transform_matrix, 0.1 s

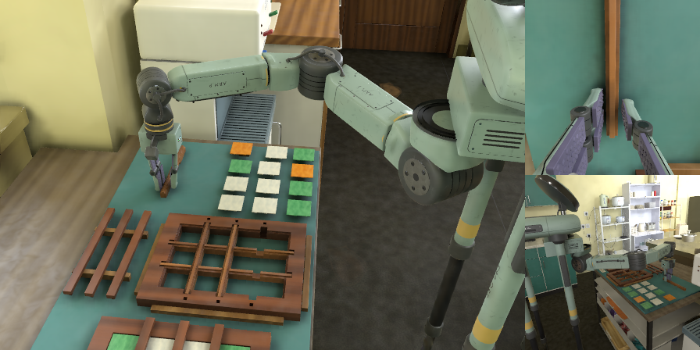R 807 -127 795, 0 0 -100, -100 -7 0, 21. Base. Camera 401 808 1557, 15 -79 -60, -98 -18 0
matrix: 0.070 -0.998 -0.001 0.807 -0.998 -0.070 -0.003 -0.127 0.002 0.001 -1.000 0.795; gripper: 0.021
base: 0.000 0.000 0.000

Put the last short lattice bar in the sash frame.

gripper: 0.000
